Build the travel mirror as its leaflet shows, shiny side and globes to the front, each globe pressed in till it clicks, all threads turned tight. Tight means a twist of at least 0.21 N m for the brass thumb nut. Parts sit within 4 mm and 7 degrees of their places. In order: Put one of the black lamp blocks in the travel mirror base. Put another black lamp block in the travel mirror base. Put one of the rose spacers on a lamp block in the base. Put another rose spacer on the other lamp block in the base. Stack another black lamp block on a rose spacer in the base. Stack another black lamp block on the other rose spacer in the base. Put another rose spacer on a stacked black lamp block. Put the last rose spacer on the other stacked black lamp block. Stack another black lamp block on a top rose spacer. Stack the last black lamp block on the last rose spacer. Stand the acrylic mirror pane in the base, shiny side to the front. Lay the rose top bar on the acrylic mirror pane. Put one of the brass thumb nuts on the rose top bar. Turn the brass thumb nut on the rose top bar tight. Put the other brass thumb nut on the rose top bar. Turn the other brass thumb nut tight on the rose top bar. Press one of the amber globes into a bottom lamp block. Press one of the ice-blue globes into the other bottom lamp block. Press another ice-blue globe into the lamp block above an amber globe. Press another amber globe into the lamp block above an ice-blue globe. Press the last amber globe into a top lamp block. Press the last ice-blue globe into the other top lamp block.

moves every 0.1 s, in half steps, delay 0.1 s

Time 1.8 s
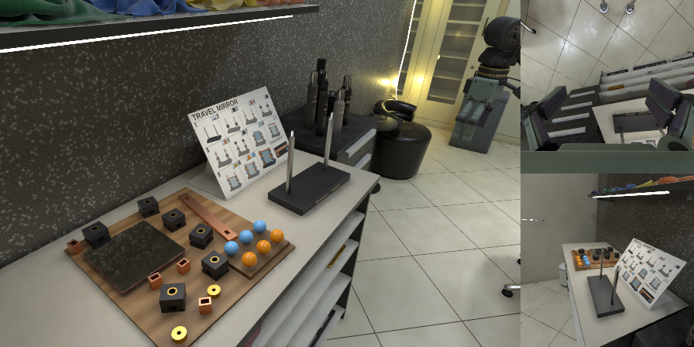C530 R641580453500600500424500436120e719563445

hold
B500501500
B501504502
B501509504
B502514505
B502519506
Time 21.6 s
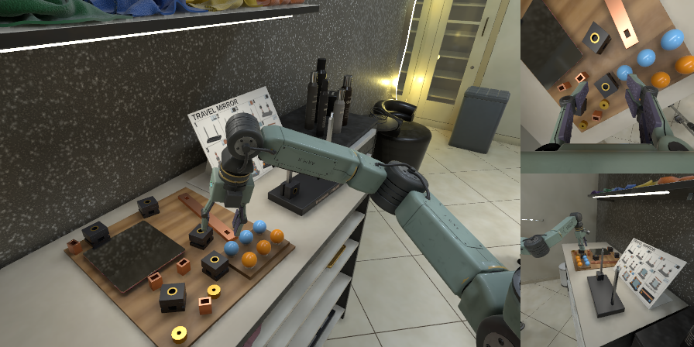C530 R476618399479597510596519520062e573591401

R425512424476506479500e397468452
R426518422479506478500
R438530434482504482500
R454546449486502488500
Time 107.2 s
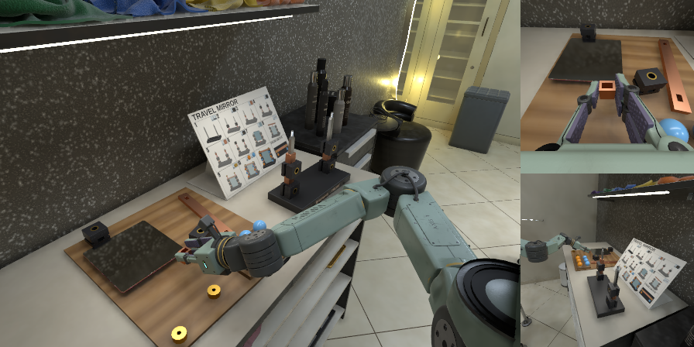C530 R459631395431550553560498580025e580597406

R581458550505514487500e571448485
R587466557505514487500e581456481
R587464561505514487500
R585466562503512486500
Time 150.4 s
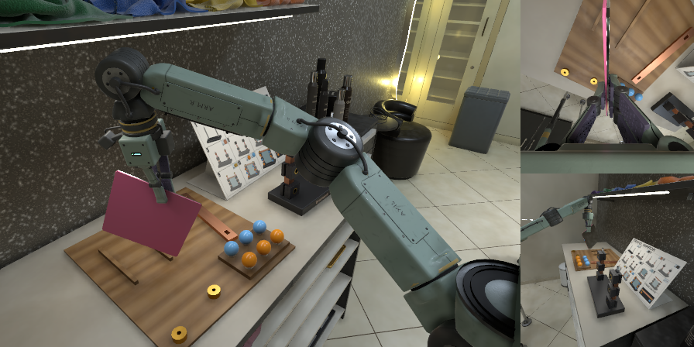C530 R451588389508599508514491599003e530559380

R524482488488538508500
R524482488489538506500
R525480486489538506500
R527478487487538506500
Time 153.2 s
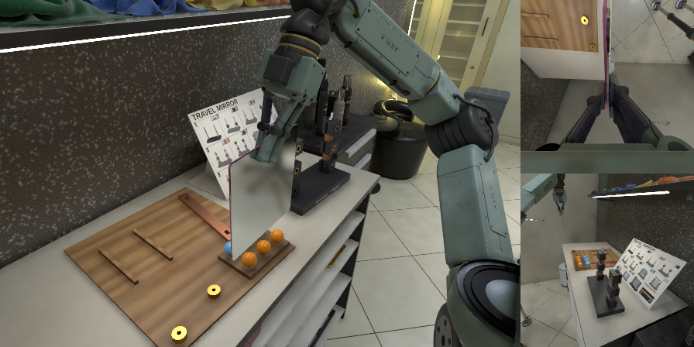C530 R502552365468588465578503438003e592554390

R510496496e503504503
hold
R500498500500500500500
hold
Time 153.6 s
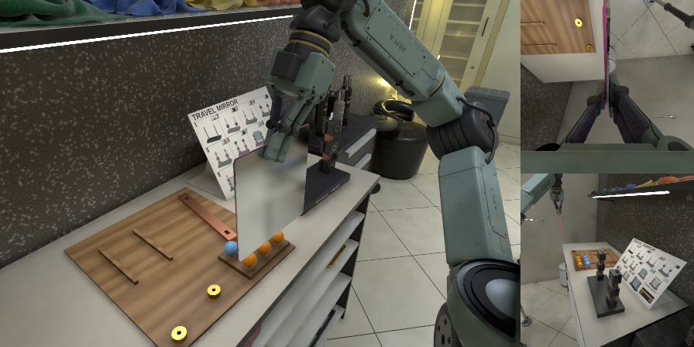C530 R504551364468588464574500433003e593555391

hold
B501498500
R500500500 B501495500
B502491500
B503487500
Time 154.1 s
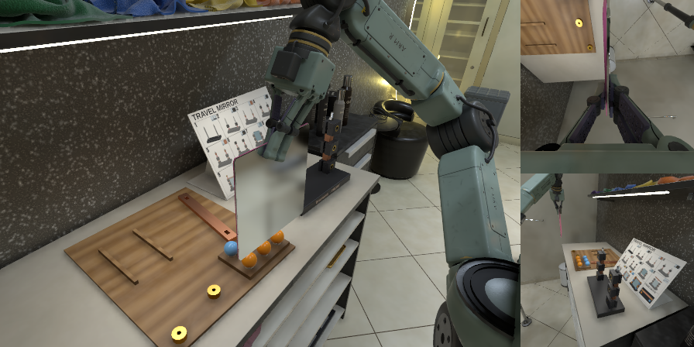C530 R504551364468588465574500433003e593555392

B504483500
B504480500
B504477500
B505473501
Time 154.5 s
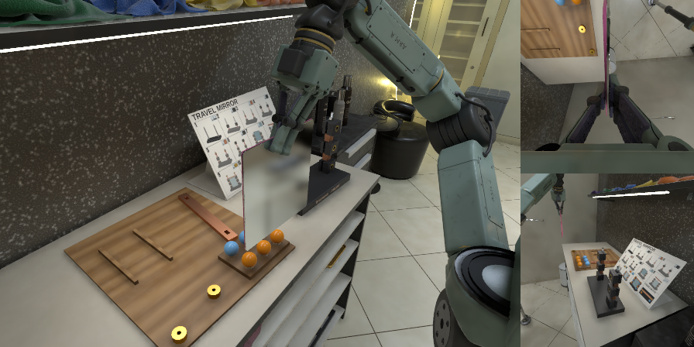C530 R507551371468588464574500433003e596555398

B506470501
B507468500
B507465500
B507463500
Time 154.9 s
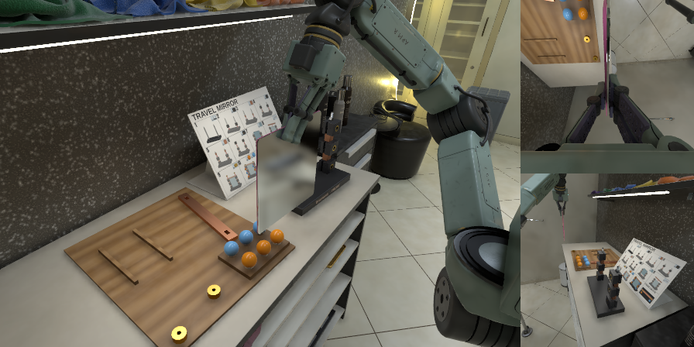C530 R513551383468588464574500433003e602555410

B507461501
B508459501
B509458500
B509458500
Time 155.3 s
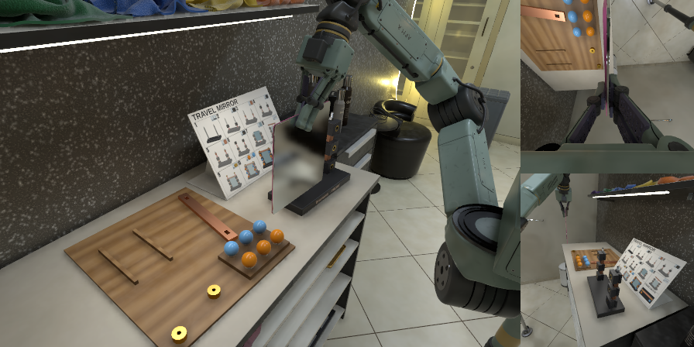C530 R520551398468588464574500433003e609555426

B508457501
B508456501
B509455500
B509457500
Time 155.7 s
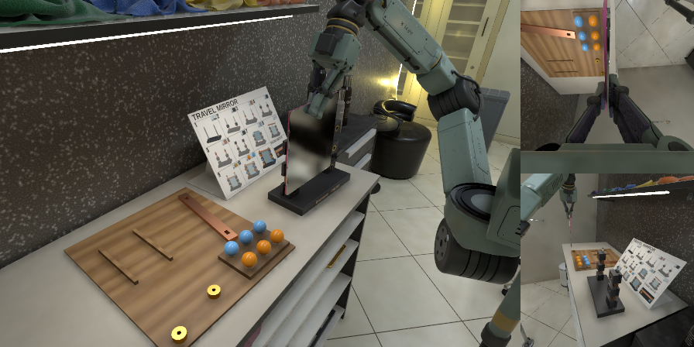C530 R528551416468588464574500433003e617555443

B509457500
B508458501
B508459501
B508460501
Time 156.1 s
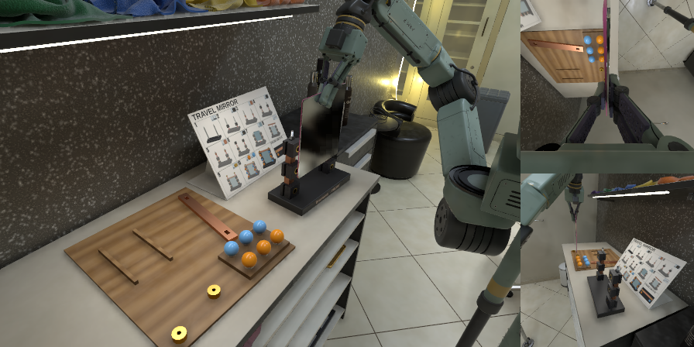C530 R536551433468588464574500433003e625555460

B507462500
B507464500
B507467500
B506469500
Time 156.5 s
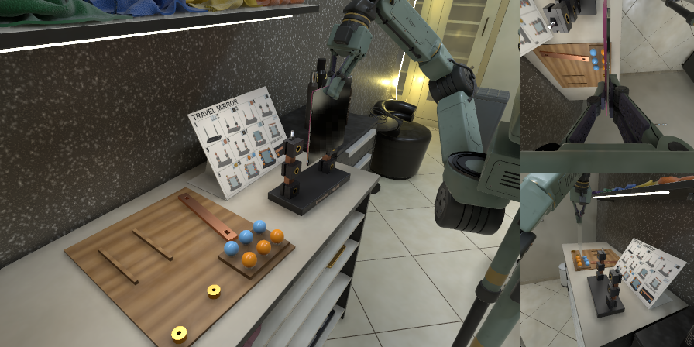C530 R544551449468588464574500433003e632555476

B505473500
B505476501
B504479501
B504482500
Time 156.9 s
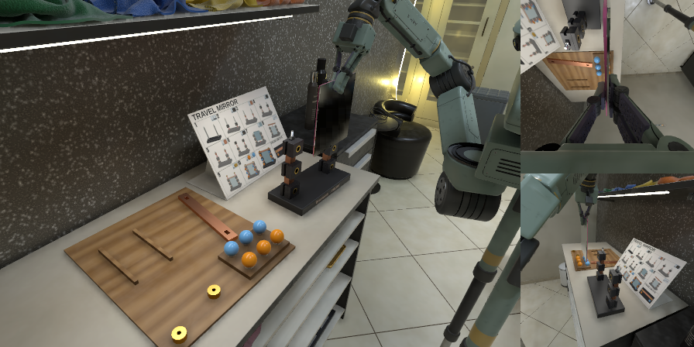C530 R549551460468588464574500433003e637555487

B503486500
B502490500
B501493500
hold
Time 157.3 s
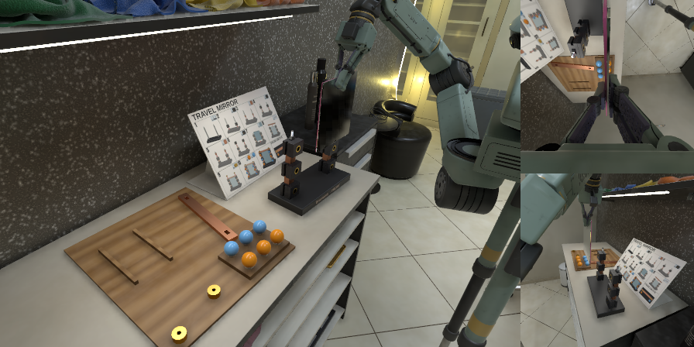C530 R551551466468588464574500433003e640555494

hold
hold
R503490514
R509478532
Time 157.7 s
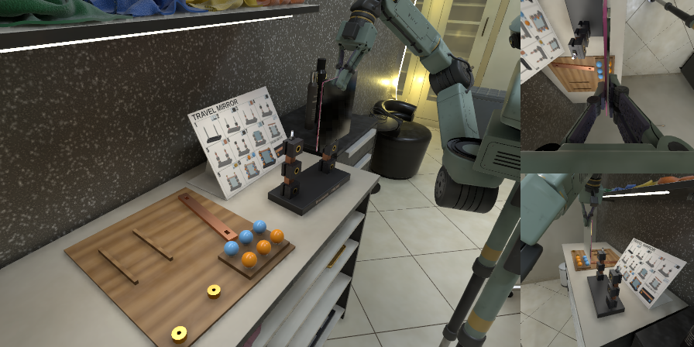C530 R552551467468588464574500433003e641555494

R508466549
R499466560500502500500
R479488567
R458514565
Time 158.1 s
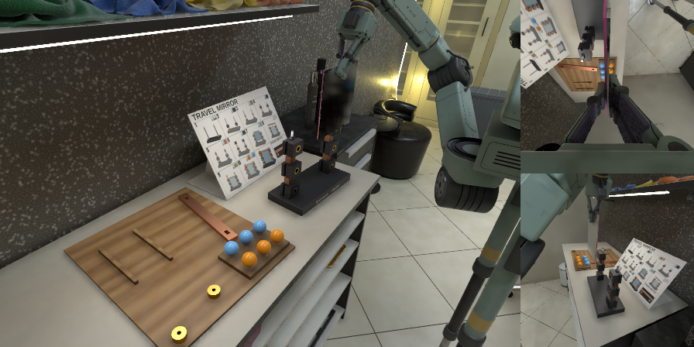C530 R553545477468588464574500433003e638553493

R453524558
R457526547
R469520535
R480512522
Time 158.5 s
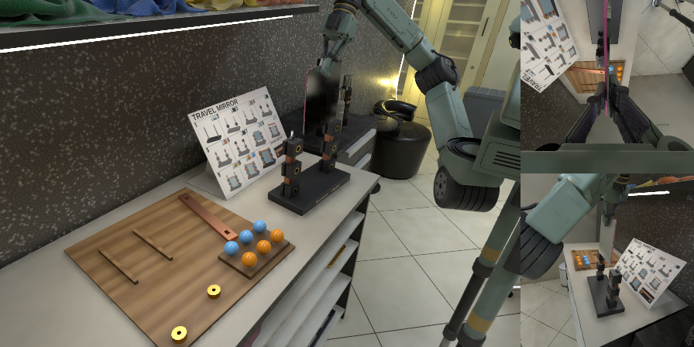C530 R544549489468588464574499433003e630555495

R491506511
R496502505
hold
hold
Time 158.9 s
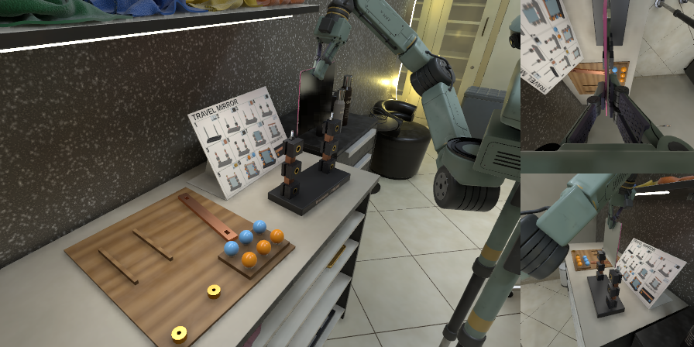C530 R541551492468588464574500433003e627555496

hold
R500510500502500501500
R500520500501502503500
R500524500
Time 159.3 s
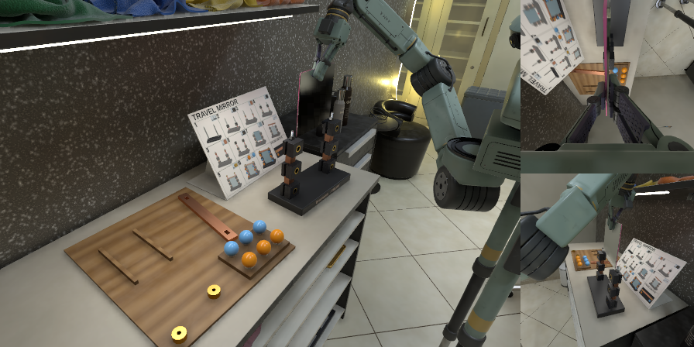C530 R541552493467588465574501433003e628556496

R500522500
R500524500
R500526500e506520511
R502530501
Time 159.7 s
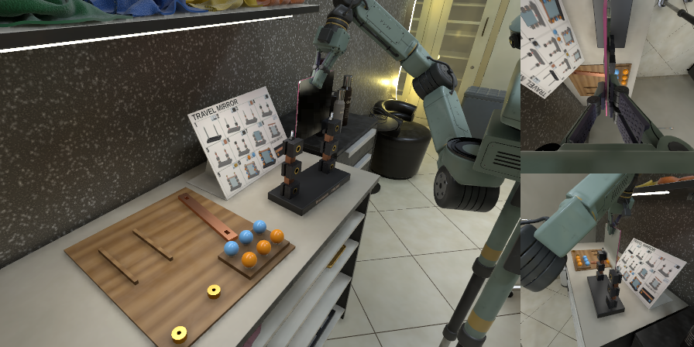C530 R541558493466587465573501432003e631559498

R500538500
R500548500
R500556500
R500560500
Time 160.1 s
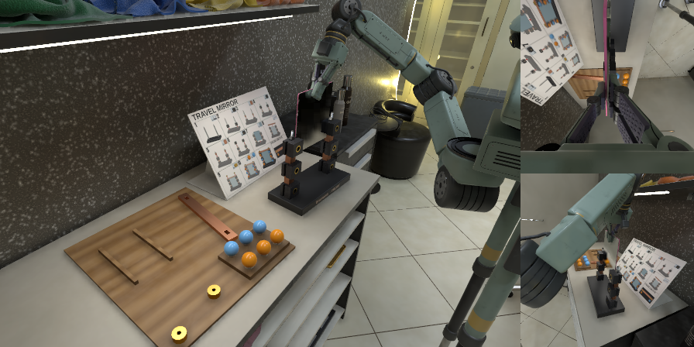C530 R541567492466587465573501432003e634565500

R502560501
R502558501
R500560500
R500560500
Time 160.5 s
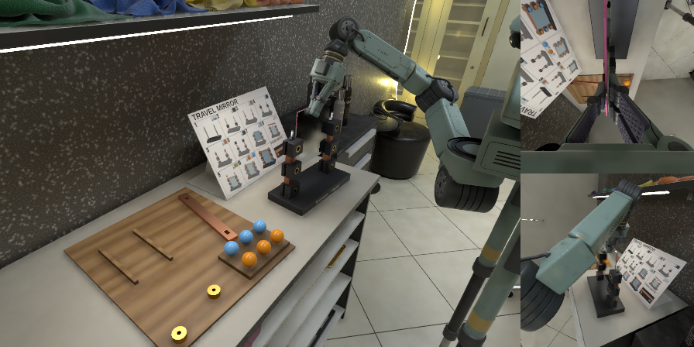C530 R541581493466587465573501432003e638572503

R502562501e513540510
R502560501
R500556500
R500544500
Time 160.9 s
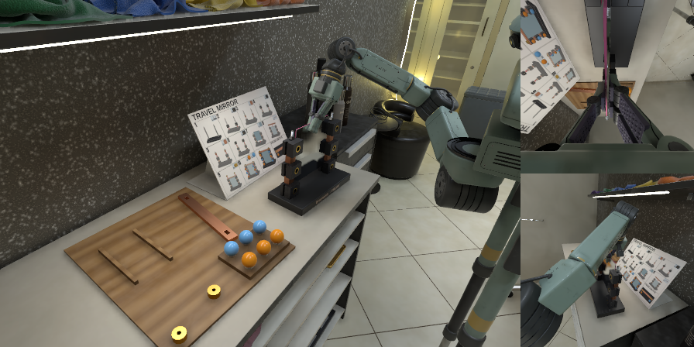C530 R541595493466587465573501432003e642580505

R500528500
R500514500
hold
hold
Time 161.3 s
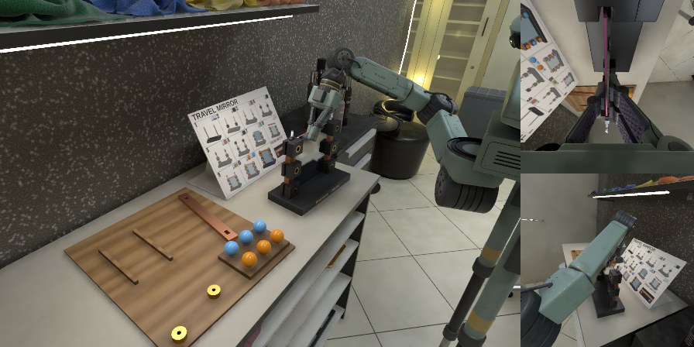C530 R541600493466587465573501432003e643584505

hold
R500504500501500498514
hold
R500502500
hold
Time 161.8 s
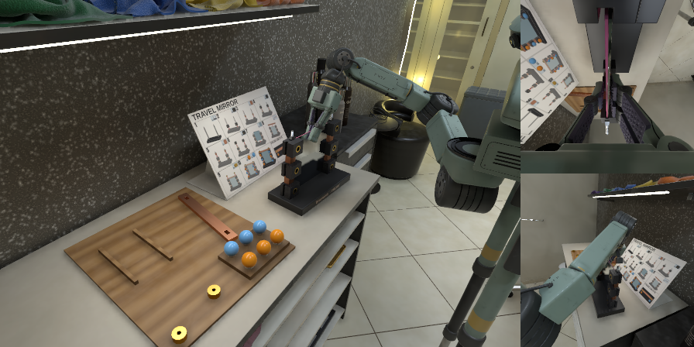C530 R541601493467587465573501432014e643584505

hold
hold
hold
hold
hold
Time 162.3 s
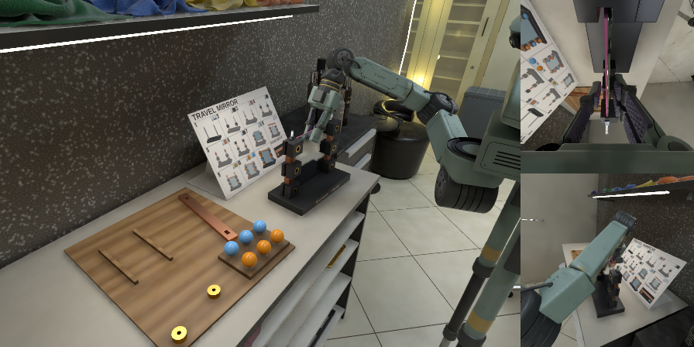C530 R541600493467588465573501432020e643584505

R503480503
R505458509500498500534
R497438512502494501500
R481434514502488501500
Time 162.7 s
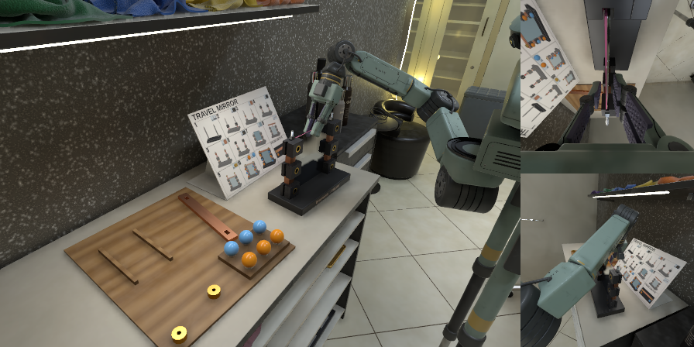C530 R542594494467588465574501433021e643581505

R454452512504478502500
R431482506506470502500
R419514504508466501500
R419536504512466503500
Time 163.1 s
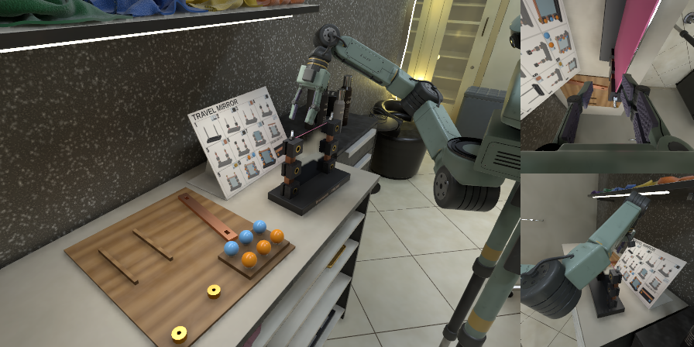C530 R530586496473588462585504447052e628575505

R421548503513468505500
R425554504513468505500
R429556504513470505500
R433558505515470506500
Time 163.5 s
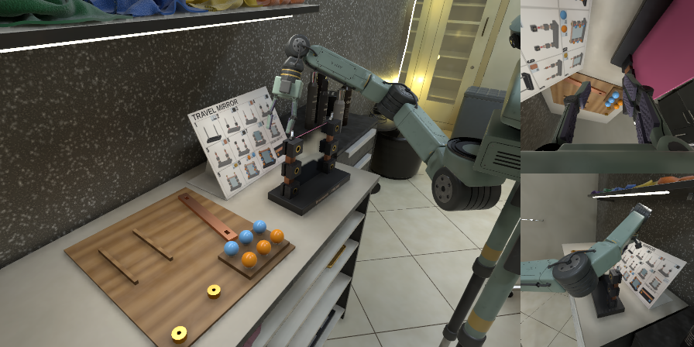C530 R514596497480591464595509471054e609577504

R442552505516472504500
R451544504516478504500
R464534503511484505500
R475526503507488503500
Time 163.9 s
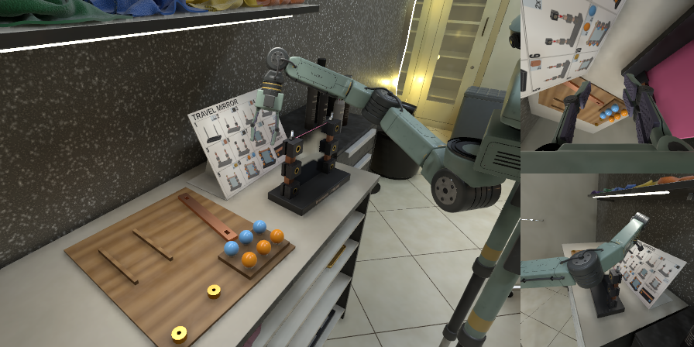C530 R502606498484594470599514491054e596580501

R488512502
hold
R500500500502500501500
hold
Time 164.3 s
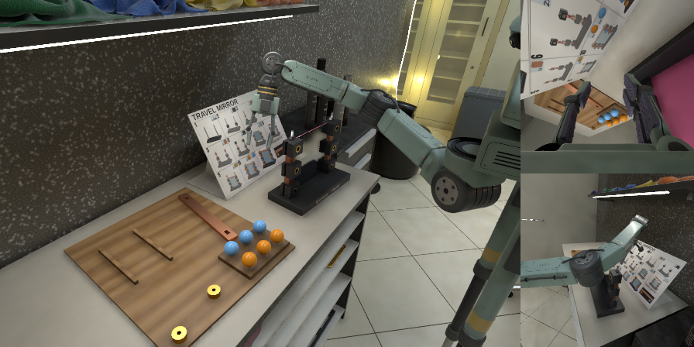C530 R500608498484594471599515495054e593581501

hold
B498504500
B495511500
B492520500
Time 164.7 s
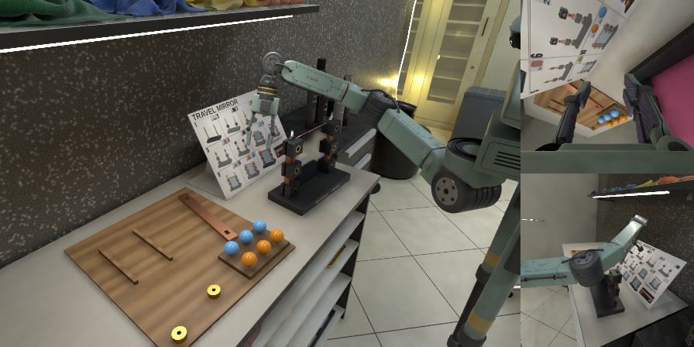C530 R499609497484595472599515495054e593581500

B489527500
B487532500
B485536500
B484537500
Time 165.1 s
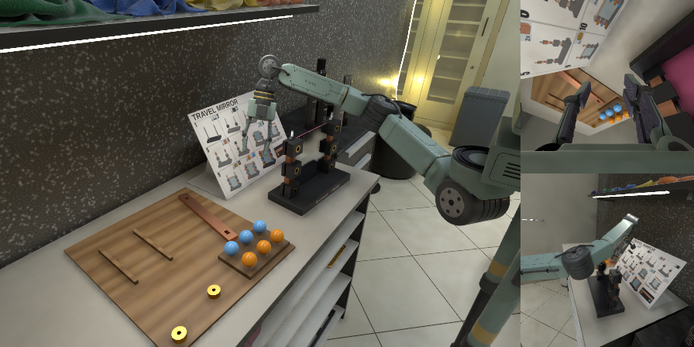C530 R496609484484595472599515495054e590581488

B485536500
B486535500
B487530500
B489525500
